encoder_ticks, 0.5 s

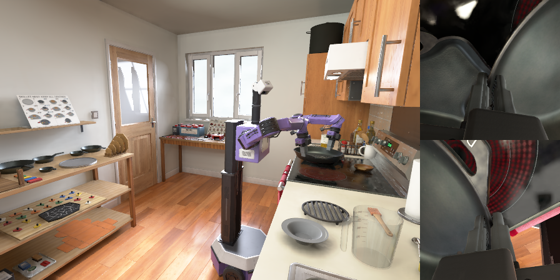R joints 126 48 74 125 -44 -83 128, 407 -79 216, 14 25 -96, -48 -83 -29, 9. L joints 114 39 74 79 -20 -110 44, 552 174 214, -15 -25 -96, -47 -83 29, 9. Torso joints 708. Base. Camera 504 -1616 574, -44 88 -19, 89 45 0
3485,2599,2893,3472,1551,1098,3499,9,3340,2488,2884,2941,1824,794,2550,9,708,0,0,2048

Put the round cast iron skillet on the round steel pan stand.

3495,2601,2895,3474,1567,1085,3502,0,3350,2490,2885,2953,1820,794,2557,0,709,-32,2,1967
